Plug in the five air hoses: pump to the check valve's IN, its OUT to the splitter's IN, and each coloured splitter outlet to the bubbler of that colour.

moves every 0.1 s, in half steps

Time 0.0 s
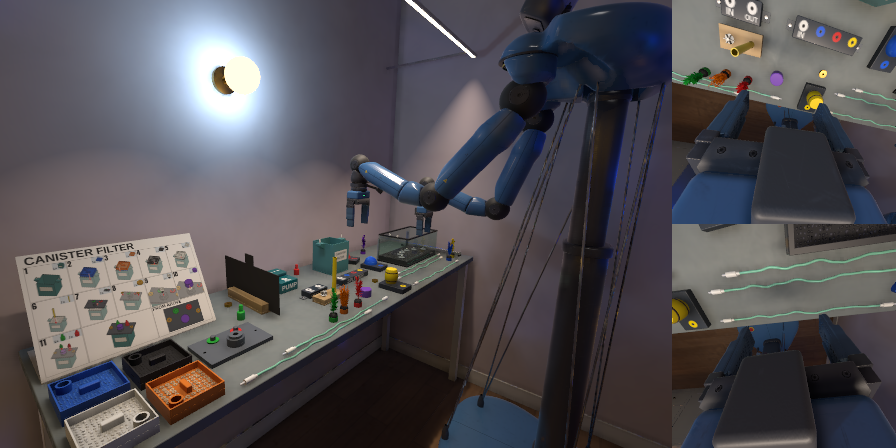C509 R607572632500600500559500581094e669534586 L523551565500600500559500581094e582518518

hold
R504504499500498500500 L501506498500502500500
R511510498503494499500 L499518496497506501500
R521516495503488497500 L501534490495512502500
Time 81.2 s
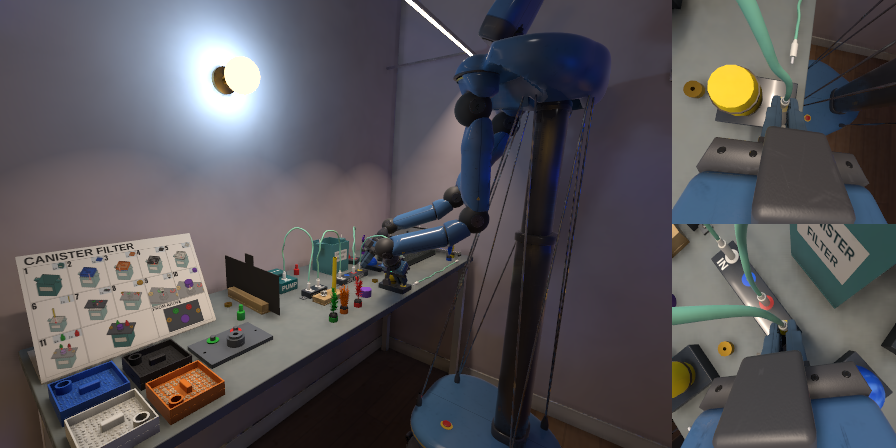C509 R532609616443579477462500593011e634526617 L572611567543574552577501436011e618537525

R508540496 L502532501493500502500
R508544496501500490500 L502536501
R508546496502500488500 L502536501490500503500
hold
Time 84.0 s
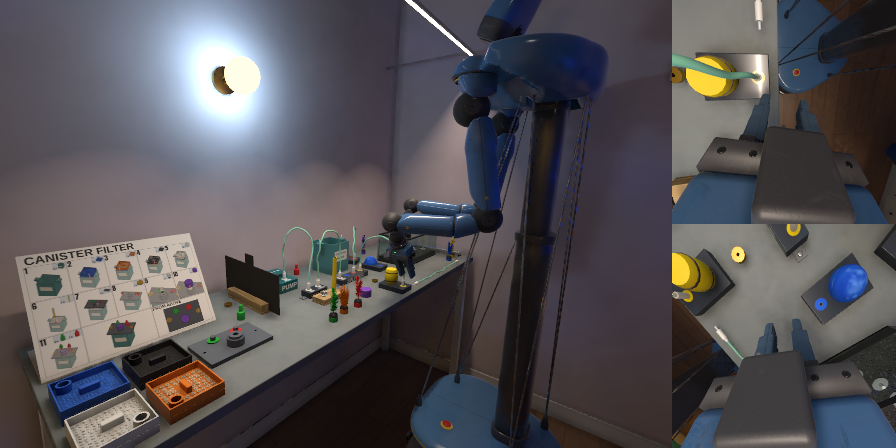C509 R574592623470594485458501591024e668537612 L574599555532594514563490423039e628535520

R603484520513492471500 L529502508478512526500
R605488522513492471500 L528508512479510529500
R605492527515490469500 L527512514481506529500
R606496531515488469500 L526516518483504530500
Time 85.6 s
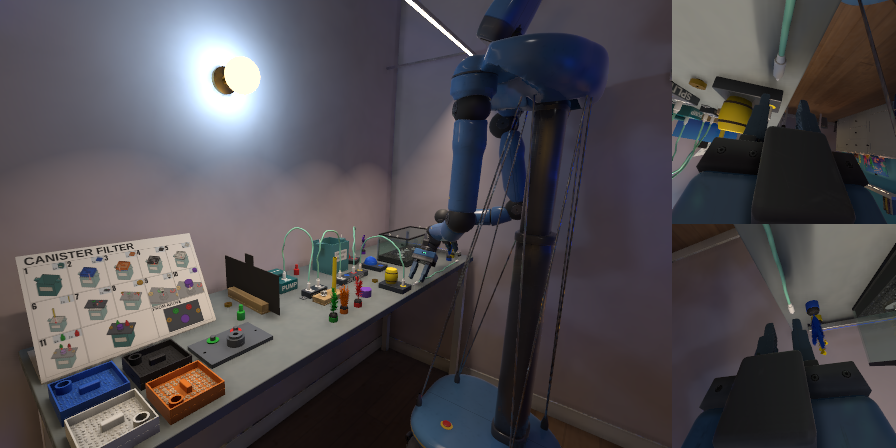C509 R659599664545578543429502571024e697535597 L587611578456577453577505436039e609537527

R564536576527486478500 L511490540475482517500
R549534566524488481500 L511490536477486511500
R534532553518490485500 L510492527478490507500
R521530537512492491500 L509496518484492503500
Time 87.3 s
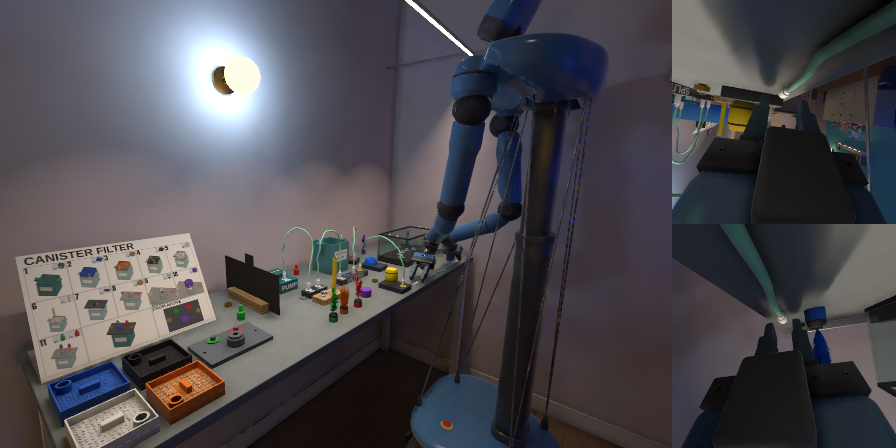C509 R669615679551562560424500565024e690536599 L590615586456561434583500444039e611531560

R500520500 L499520502
R498512499 L500514500
R498508499 L500508500
hold
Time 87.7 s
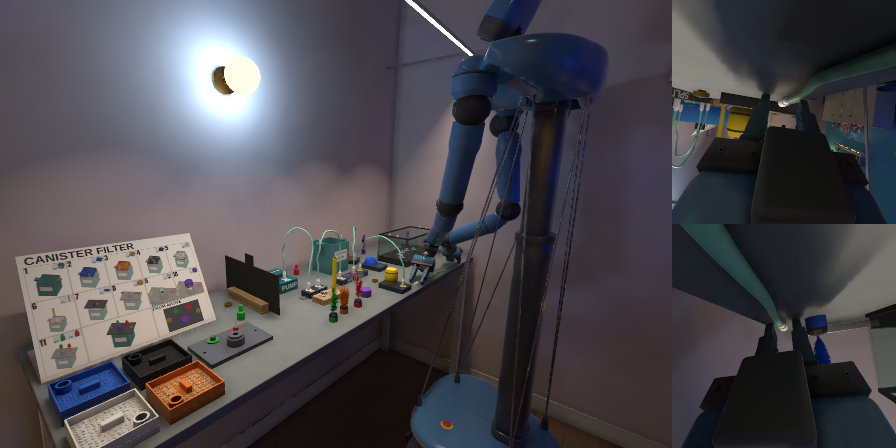C509 R669617679551561560424500565024e688536600 L590617586456561434583500445039e612529564

R501504498500500500500
R500504500500500500476 L500502500500500500461
hold
hold
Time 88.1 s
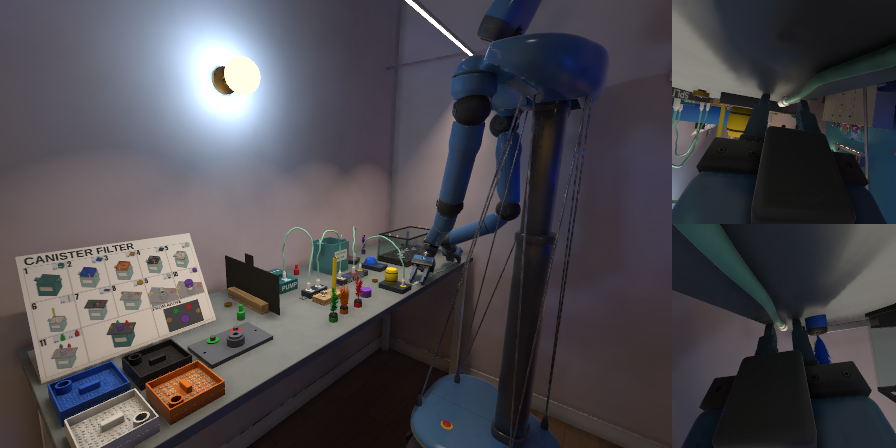C509 R669617679552561560424500565024e688536600 L590617586456561434583500445039e612529564

hold
hold
hold
hold
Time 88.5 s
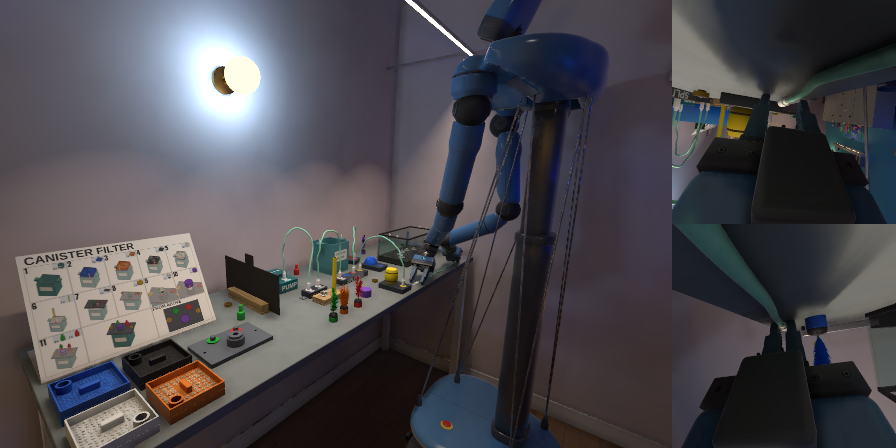C509 R669617679552561560424500565010e688536600 L590617586456561434583500445033e612529564

hold
hold
hold
hold
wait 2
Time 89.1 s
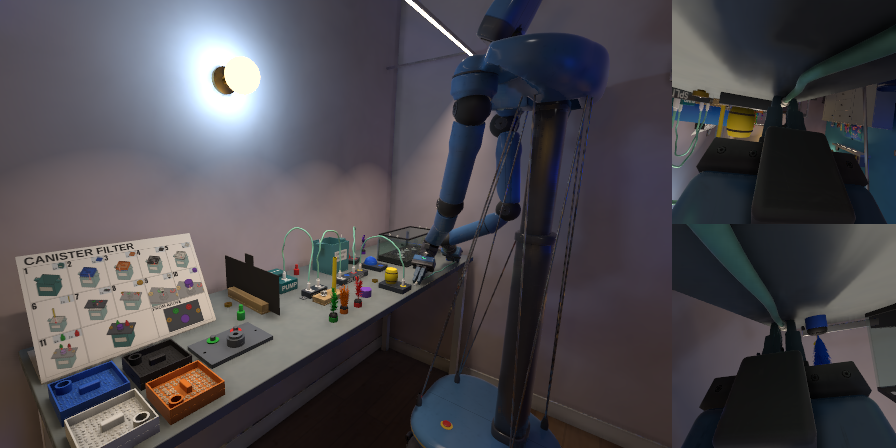C509 R669617679552561560424500565010e688536600 L590617586456561434583500445010e612529564

hold
R501496498496500505500 L497494503505500498500
R500486494493502508500 L495484509510500495500
R500474483493504513500 L490470516515498493500
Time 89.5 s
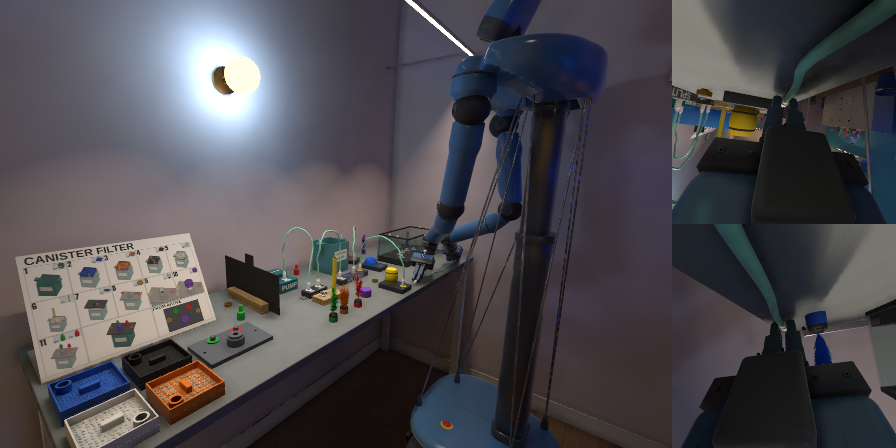C509 R669615678549565558425499566010e690536598 L589615588458566437583501445010e611531559

R495468473491504518500 L482460526522496491500
R491462461487504525500 L475452536529492491500
R483460453486506529500 L471446545533492490500
R473462450487508531500 L466442547533492490500
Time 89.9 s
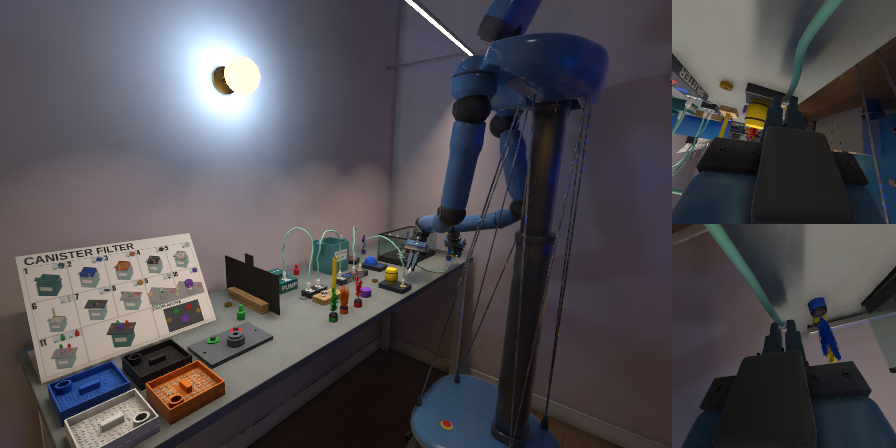C509 R666607669537579549428490569010e698533591 L584604596467582453587506450010e608535548

R466464452486508533500 L463440544532490492500
R457466453485508535500 L462438542534490493500
R448468454484510534500 L461438537534490493500
R440470453484510533500 L460436530534488495500
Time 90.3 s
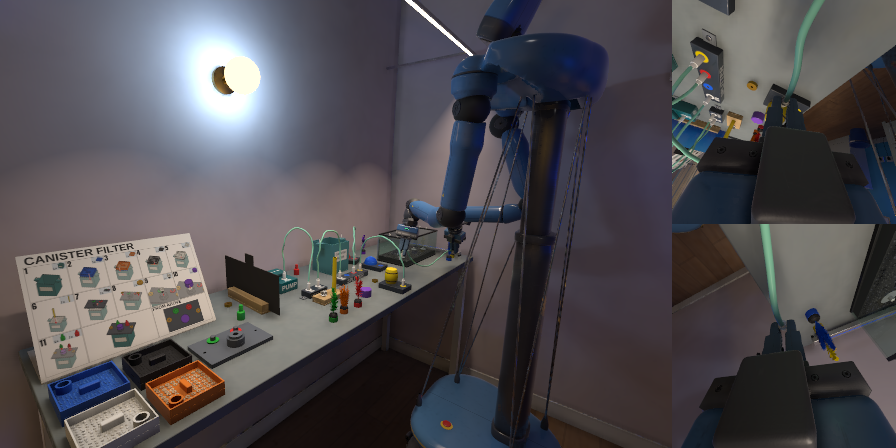C509 R656599659518591538437481576010e705530586 L575590605475593473591513460010e606536543

R433472455486510533500 L457432525534486495500
R424474458484510533500 L455430520534486493500
R415476464484510533500 L454432516534486495500
R408480467484512533500 L451432508534484495500
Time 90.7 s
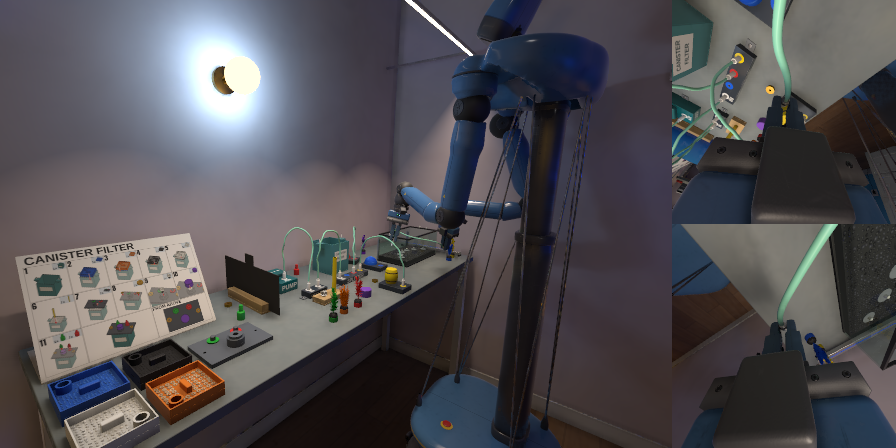C509 R638593650497596527449475582010e707531590 L565574609481598496595517475010e604536539

R401482469485514531500 L448432503532484494500
R396486471483514530500 L446434498532482494500
R392490475483516530500 L443438493531480496500
R390492480484516528500 L443446486529480495500
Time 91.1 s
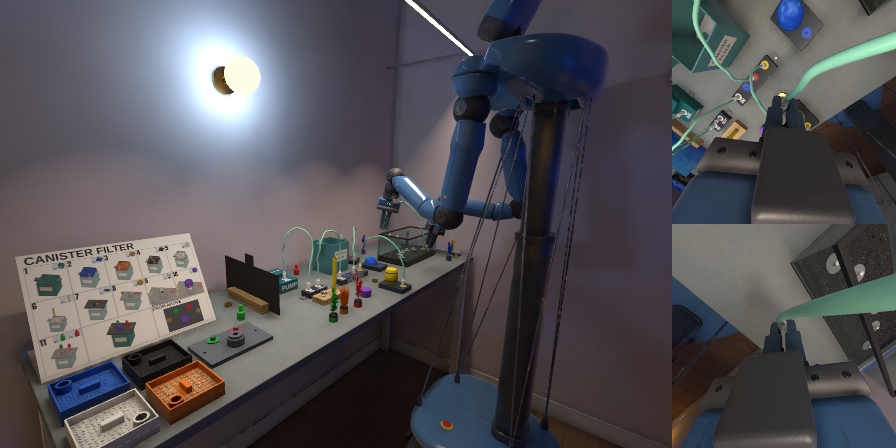C509 R615591643478596517465476591010e701534597 L553560608485597518598517493010e602537537

R390496482484516526500 L442454484529478495500
R389500484484520526500 L439462481529476495500
R390504487484520526500 L438472478527476495500
R393510490482520526500 L434486477527476497500
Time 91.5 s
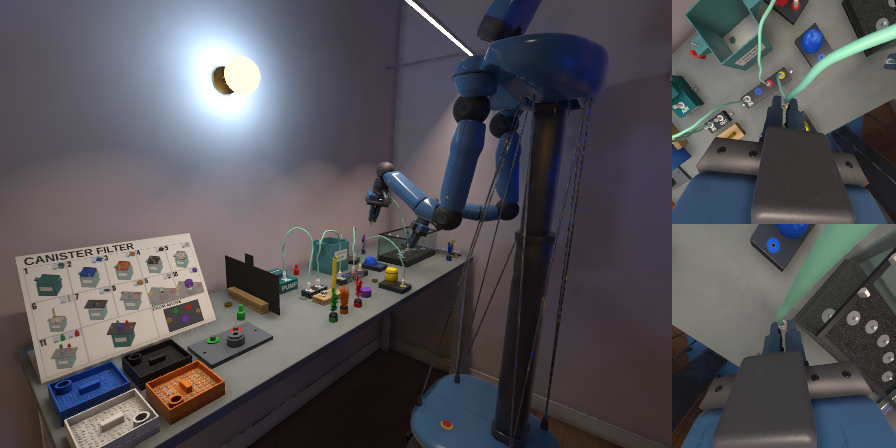C509 R591591640462592509482483597010e689537604 L539553603484592536598512514010e600537535

R397514491482522526500 L432502476527474497500
R401518492485524524500 L433524474527474497500
R409522493485522524500 L435546475524474498500
R425524495488520521500 L443568480522476499500
